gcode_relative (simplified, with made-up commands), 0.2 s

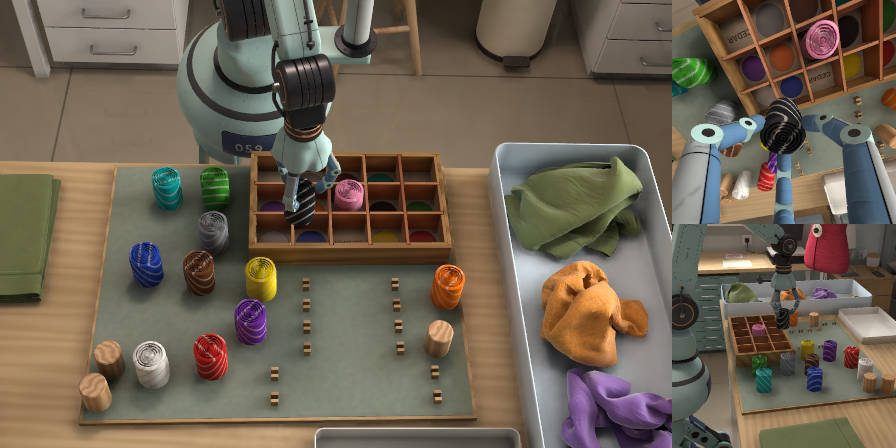R 351 71 1017, 1 -1 -100, 79 62 0, 47, tips 0 -32 146, 27 15 146, -27 15 146. Base. Camera 1279 6 2206, -58 8 -81, 7 100 5

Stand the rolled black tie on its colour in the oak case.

G91 G1 X-20.0 Y43.5 Z0.1 A0.0 B0.0 C0.0 S31.8
